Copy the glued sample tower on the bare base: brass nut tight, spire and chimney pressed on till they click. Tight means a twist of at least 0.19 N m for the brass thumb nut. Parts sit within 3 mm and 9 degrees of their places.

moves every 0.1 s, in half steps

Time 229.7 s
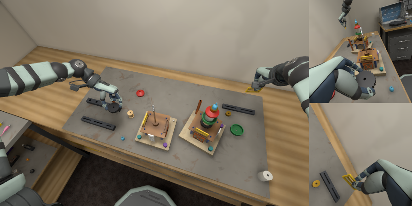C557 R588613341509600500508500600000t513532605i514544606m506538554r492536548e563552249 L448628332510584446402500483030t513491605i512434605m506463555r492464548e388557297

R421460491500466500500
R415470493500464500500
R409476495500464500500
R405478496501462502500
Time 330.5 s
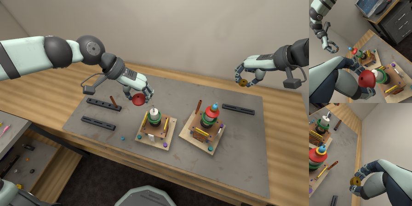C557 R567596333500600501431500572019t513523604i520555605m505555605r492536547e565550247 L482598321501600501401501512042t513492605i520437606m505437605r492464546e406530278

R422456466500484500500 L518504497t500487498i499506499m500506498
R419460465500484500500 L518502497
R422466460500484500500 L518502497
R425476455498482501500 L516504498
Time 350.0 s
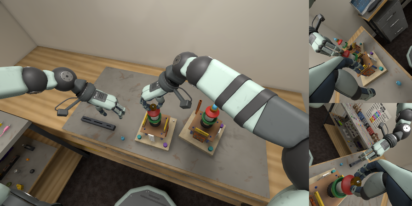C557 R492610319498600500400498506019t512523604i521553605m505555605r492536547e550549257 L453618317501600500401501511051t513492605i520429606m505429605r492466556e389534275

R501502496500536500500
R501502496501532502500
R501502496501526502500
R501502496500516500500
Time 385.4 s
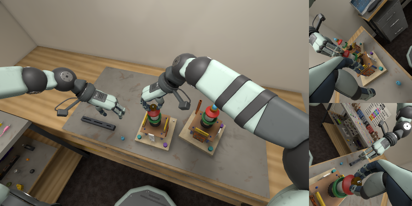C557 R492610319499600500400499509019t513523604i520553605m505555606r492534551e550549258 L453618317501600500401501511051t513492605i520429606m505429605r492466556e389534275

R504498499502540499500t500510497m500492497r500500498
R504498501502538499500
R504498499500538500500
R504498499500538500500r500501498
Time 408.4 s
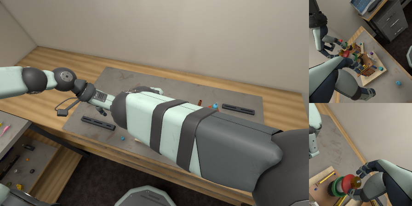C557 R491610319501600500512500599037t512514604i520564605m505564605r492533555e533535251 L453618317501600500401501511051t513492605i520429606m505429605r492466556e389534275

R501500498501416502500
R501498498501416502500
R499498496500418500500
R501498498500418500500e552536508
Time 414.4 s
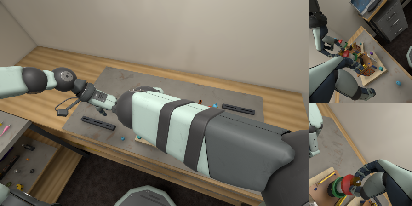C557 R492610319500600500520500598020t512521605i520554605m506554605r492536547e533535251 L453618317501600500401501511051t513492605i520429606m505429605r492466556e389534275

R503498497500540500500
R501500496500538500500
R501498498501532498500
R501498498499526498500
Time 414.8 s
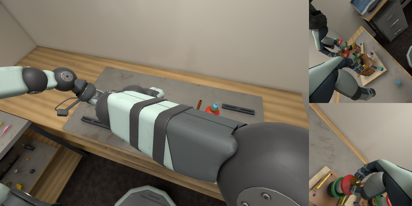C557 R492610319500600500544499590020t512521605i520554605m506554605r492536547e524536253 L453618317501600500401501511051t513492605i520429606m505429605r492466556e389534275

R501498496500516500500t502508498
hold
Rt502509498
Rm499495498
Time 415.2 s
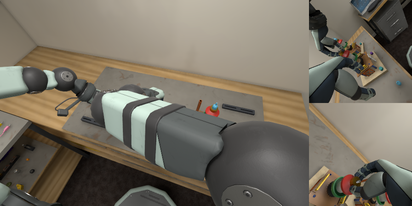C557 R492610319500600500548500588020t512521604i520554605m506554605r492536547e521536254 L453618317501600500401501511051t513492605i520429606m505429605r492466556e389534275

Rt501507499m499496499
Rt500502500i500499500m500499500
Rt500499500i500501500m501500500
Rm501501500
Rt500499500i500501500
Rt500499500i500501500m500501500
Rt500497500i500503500m500503500
Rt500494500i500507500m500509499r500499502
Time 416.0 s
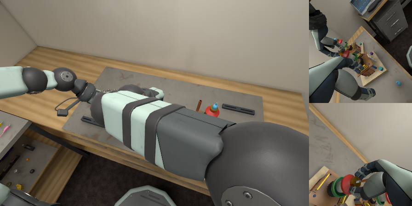C557 R491610319500600500548500588025t512519605i520556605m506557606r492536547e521536254 L453618317501600500401501511051t513492605i520429606m505429605r492466556e389534275

Ri500507500r500499504
Rm500505500r500498505
Ri500503500r500499505
Rt501500500r500500504
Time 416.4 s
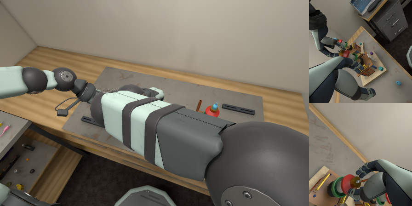C557 R491610319500600500548500588037t512514605i520563605m506564605r492534552e521536254 L453618317501600500401501511051t513492605i520429606m505429605r492466556e389534275

R501500498500498500500r500500503
R501500498500484500500
R503500495500466500500
R505498495501444502500
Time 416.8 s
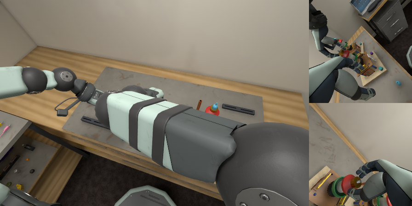C557 R491611319501600500537500593037t513514605i520564605m506564606r492534555e525535253 L452618317501600500401501511051t513492605i520429606m505429605r492466556e389534275

R503498497501428502500
R503498497500418500500
R501498498502416499500
R499500498501416502500e582534497
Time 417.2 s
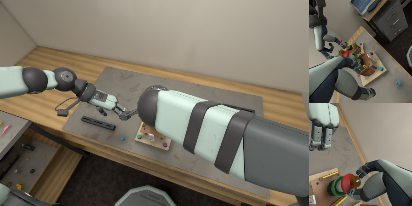C557 R492610319500600500482500598037t513514605i520564605m506564606r492534555e543537250 L453618317501600500401501511051t513492605i520429606m505429605r492466556e389534275

R499500496500416500500e569538503
R501498498500416500500
R501498498500416500500
R501500498501416502500
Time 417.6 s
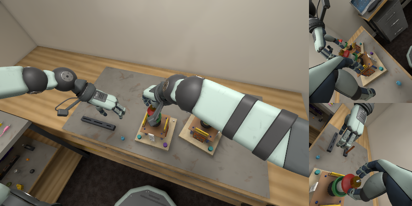C557 R492611319500600500430500571037t513514605i520564605m506564606r492534555e554544250 L453618317501600500401501511051t513492605i520429606m505429605r492466556e389534275

R501500498501416502500
R501500498500416500500
R499500498500416500500
R499500498500416500500
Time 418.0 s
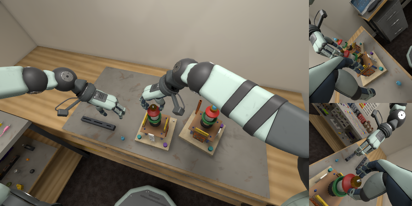C557 R492611319499600500402499518037t513514605i520564605m506564606r492534555e551548256 L453618317501600500401501511051t513492605i520429606m505429605r492466556e389534275

R499500498500416500500
R501500496500416500500
R501498496500420500500
R500498494500434500500
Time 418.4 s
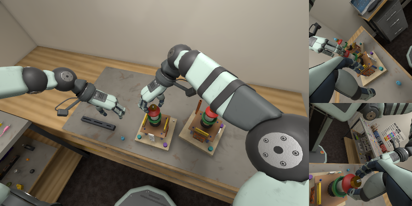C557 R492611319499600500409499459037t513515605i520564605m506564606r492534555e538551264 L453618317501600500401501511051t513492605i520429606m505429605r492466556e389534275

R500498494500454500500
R502500493500476500500
R503500495
hold
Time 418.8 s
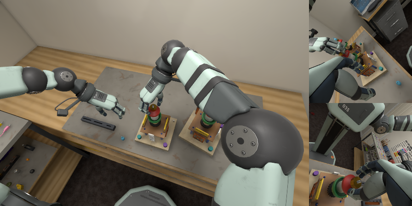C557 R492611319499600500420499440037t513515605i520564605m506564606r492534555e533553267 L453618317501600500401501511051t513492605i520429606m505429605r492466556e389534275

hold
Rt500502500i500498500m499497500
Rt500505500i500495500m499494500
Rt500505500
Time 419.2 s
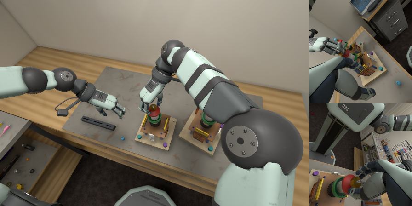C557 R492611319499600500420499440031t513517605i520561605m505560606r492534555e533553267 L453618317501600500401501511051t513492605i520429606m505429605r492466556e389534275

R501498498500502500500t500505500i500495500m500494500
R501496498500510500500t500505500i500495500m500494500
R501496498500520500500t500505500i500495500m500494500
R503498497500530500500t499500500i500495500m500494500
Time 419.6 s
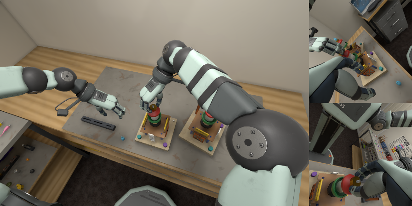C557 R492610319500600499414499448022t513521605i520555605m505555606r492534555e535552266 L453618317501600500401501511051t513492605i520429606m505429605r492466556e389534275

R503498495500536500500i500495500m500499499
R503498495500538500500t501503500i499499500m500497499
R503500497502538499500t502509498i499499499m500496498
R504500499502540499500t502513497i499498499m500493498r500500498
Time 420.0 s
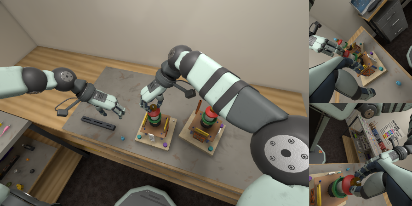C557 R492610319500600500405500470021t512521605i520554606m505555606r492534555e541550262 L453618317501600500401501511051t513492605i520429606m505429605r492466556e389534275

R502500499500540500500t501511497i499497499m500493497
R501498498501538502500t501509498i499496499m500492497r500500497e532504487
R501496498500538500500t501508498e532504487
R501496498500538500500r500500498e527500486
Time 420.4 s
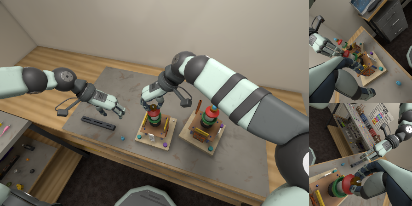C557 R492610319500600499400500501020t513522605i520554605m505555606r492534552e548549259 L453618317501600500401501511051t513492605i520429606m505429605r492466556e389534275

R499498498500538500500
R501498498502538499500m500493498r500500498
R501498498500538500500
R501498498500540500500t500509498r500500498
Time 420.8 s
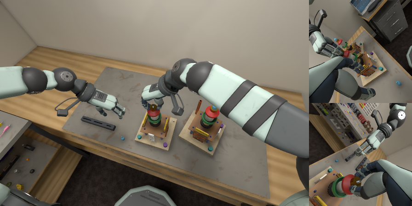C557 R492611319500600500404500529020t513522605i520554605m506555606r492534550e552548255 L453618317501600500401501511051t513492605i520429606m505429605r492466556e389534275

R501498498500540500500
R501498498502538499500
R501498498500538500500m499493497r500501499
R501498498500538500500
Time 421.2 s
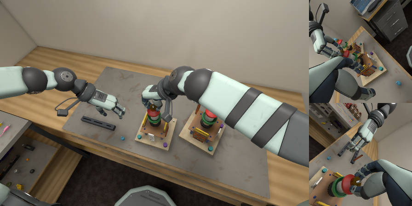C557 R492611319500600500416500555020t512522605i520554605m505555606r492534549e554546252 L453618317501600500401501511051t513492605i520429606m505429605r492466556e389534275

R501498498500538500500
R503498497502538499500i500497499r499501499
R501498498500538500500
R501498498500538500500e491494498
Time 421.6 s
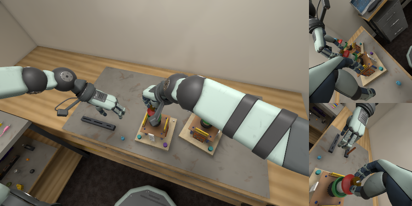C557 R491611319500600500435500576020t512522605i520554605m505555606r491535548e554544250 L453618317501600500401501511051t513492605i520429606m505429605r492466556e389534275

R501498496500538500500e490492501
R501498498500538500500
R501496498500538500500
R501496498502538499500
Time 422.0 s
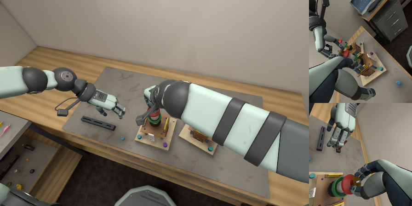C557 R492610319500600500458500591020t512522605i520554605m505555606r491535548e550542250 L453618317501600500401501511051t513492605i520429606m505429605r492466556e389534275

R501498498502538499500
R501498498500540500500
R501498498500540500500
R501498498500538500500
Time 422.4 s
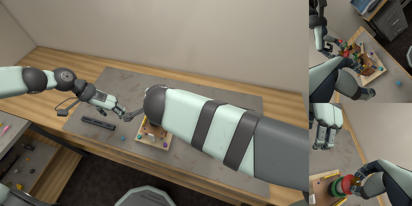C557 R491611319500600500485500599020t512522605i520554605m505554606r491535548e544538251 L453618317501600500401501511051t513492605i520429606m505429605r492466556e389534275

R501498498500538500500
R501498498500538500500
R501496498500538500500
R501496498500538500500
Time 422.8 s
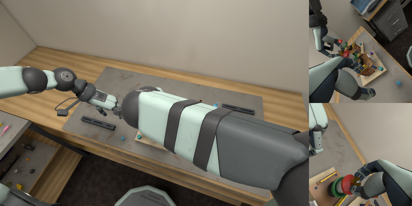C557 R491610319500600500513500599020t512522605i520554605m505554606r491535548e535536252 L453618317501600500401501511051t513492605i520429606m505429605r492466556e389534275

R499496498500538500500
R499496498502540499500
R501496498502538499500
R501496498500534500500e464508512
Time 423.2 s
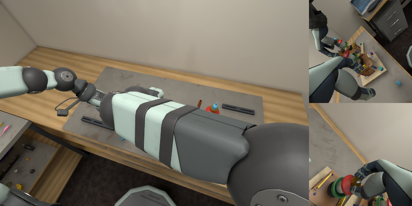C557 R491610319500600501539499592020t511522605i520554605m505554606r491535548e526535253 L453618317501600500401501511051t513492605i520429606m505429605r492466556e389534275

R501498498500526500500t503510497i499496499r500501499
R501498498500516500500
Rt503511497m500493497
Rt503512497
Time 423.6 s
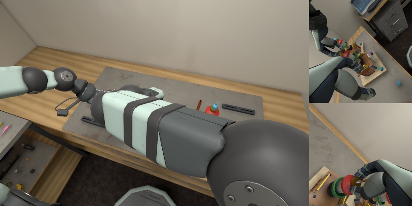C557 R491610319500600501548500588019t512522604i520554605m505554606r491536547e522536254 L453618317501600500401501511051t513492605i520429606m505429605r492466556e389534275

hold
hold
Rt502512497
hold
R499494498
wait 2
Rt502510498m500494498
Rt501503500i500499500m500498500
Rt500499500i500501500m500501500
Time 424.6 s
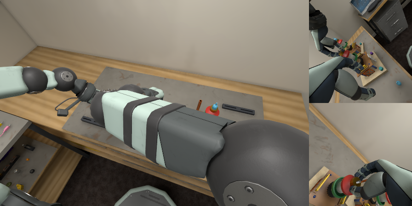C557 R491610320500600501548499588021t512521605i520554605m505555606r491536547e522536254 L453618317501600500401501511051t513492605i520429606m505429605r492466556e389534275

R501496496
Rt500499500i500501500
Ri500501500m500501500
Rt500497500i500503500m500503500
Rt500494500i500507500m500508499r500499502
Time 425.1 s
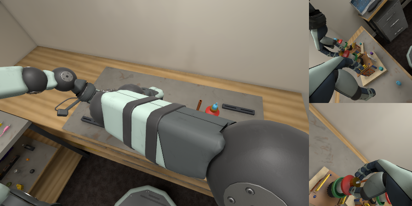C557 R491610319500600501548499588026t512519605i520557605m505558606r491536547e522536254 L453618317501600500401501511051t513492605i520429606m505429605r492466556e389534275

Ri500508500m500508499r500498505
Rt501497500m500505499r501498505
Rr501498505
Rr500499504
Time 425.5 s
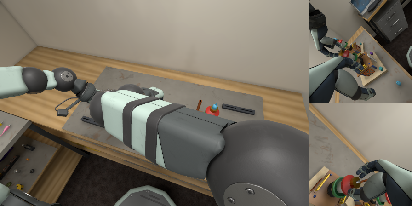C557 R491610319500600501548500588037t512515605i520563605m505564605r492534552e522536254 L453618317501600500401501511051t513492605i520429606m505429605r492466556e389534275

R501500498500498500500r500500503
R501500496500484500500
R503500495500466500500r500500501
R503498495500444500500
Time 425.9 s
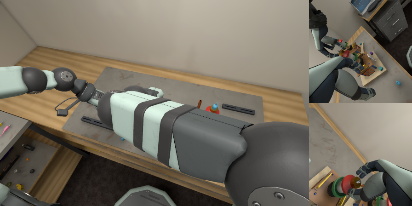C557 R491610319500600500533500594037t513514605i520564605m505564605r492534555e526536253 L453618317501600500401501511051t513492605i520429606m505429605r492466556e389534275

R503500497500428500500
R503498497500418500500
R501498498500418500500
R501498498500416500500
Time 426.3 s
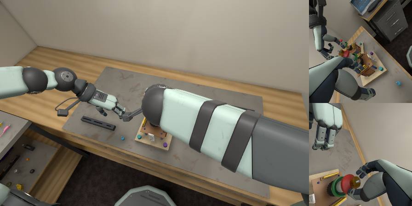C557 R492610319500600500483500598037t513514605i520564605m505564605r492534555e543538250 L453618317501600500401501511051t513492605i520429606m505429605r492466556e389534275

R499498498501416502500e569538501
R501500498501416502500e556540507
R501500498500416500500e535536513
R501500498500416500500
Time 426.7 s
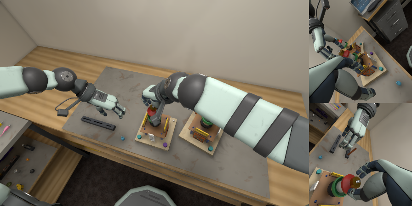C557 R492610319500600500425500566037t513514605i520564605m505564605r492534555e554545251 L453618317501600500401501511051t513492605i520429606m505429605r492466556e389534275

R501498498500416500500
R501498498500416500500
R501498498500416500500
R501500498500416500500
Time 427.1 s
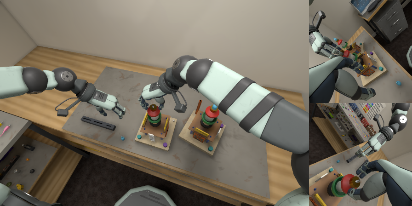C557 R492610319500600500401500511037t513514605i520564605m505564605r492534555e551548256 L453618317501600500401501511051t513492605i520429606m505429605r492466556e389534275

R499500498500416500500
R499500496500416500500
R499500496500420500500
R498500494500436500500
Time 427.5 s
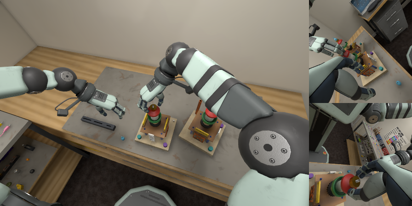C557 R492610320500600500409500459037t513514605i520564605m505564605r492534555e538551264 L453618317501600500401501511051t513492605i520429606m505429605r492466556e389534275

R500498494500454500500
R502498493500476500500
R503500495
hold
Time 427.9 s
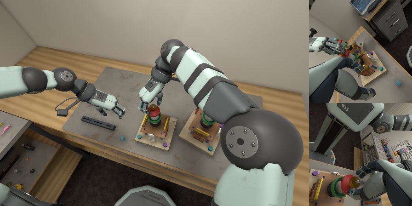C557 R491610319500600500420500441037t513514605i520564605m505564605r492534555e533552266 L453618317501600500401501511051t513492605i520429606m505429605r492466556e389534275

R501500498500500500500
hold
Rt500502500i500499500m500499500
R503500495t500505500i500495500m500496500
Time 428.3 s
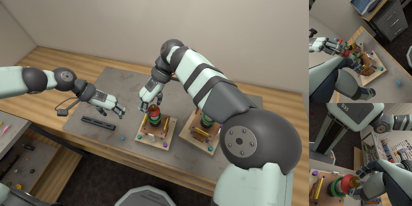C557 R491610319500600500420500440036t513515605i520563605m505564605r492534555e533553267 L453618317501600500401501511051t513492605i520429606m505429605r492466556e389534275

R505500495t500506500
Rt500505500i500495500m500496500
R503498497500502500500t500505500i500495500m500496500
R501498498500508500500t500505500i500495500m500496500
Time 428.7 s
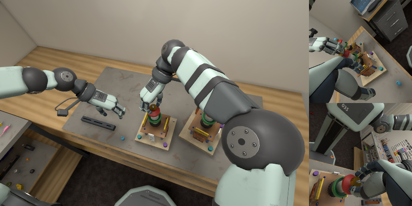C557 R492610319500600500419500441024t513521605i520557605m505559605r492534555e533552266 L453618317501600500401501511051t513492605i520429606m505429605r492466556e389534275

R501500498500518500500t500505500i500495500m500496500
R501500496500526500500t500500499i500495500m500496500
R501500496500532500500i499500500m500496500
R501500496500534500500t501507498i499498499m500499499
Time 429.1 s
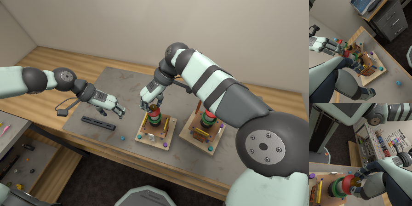C557 R492611319500600500409500458022t512520604i520554606m505555605r492534555e537551264 L453618317501600500401501511051t513492605i520429606m505429605r492466556e389534275

R501498498501534502500t502516496i499496498m500497498r500500498
R501498498501534502500t502518496i499493498m500495498
R501498498500534500500r500500497
R499496496500534500500t502515496m500494498
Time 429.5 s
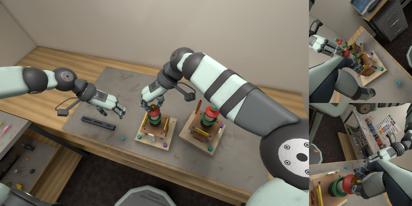C557 R492611319499600500402499482019t512524604i520554605m506557605r492534553e544550261 L453618317501600500401501511051t513492605i520429606m505429605r492466556e389534275

R499498496502534499500t502514496m499493497r500500498e528502488
R499498498502534499500r500500498
R499498498500532500500t503516495i499492497m499492497r500500498
R499498498500528500500t503517495r500500498
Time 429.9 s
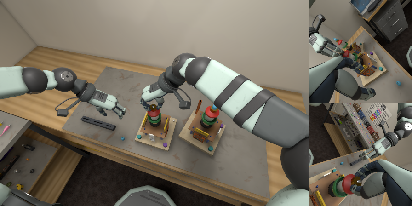C557 R492611319500600500400500506019t512524604i520554605m505556605r492534550e549549258 L453618317501600500401501511051t513492605i520429606m505429605r492466556e389534275

R499498498500524500500t502514496i499493498m500494498r500500498
Rr500501498
hold
Rr500501499
hold
R501498498500502500500
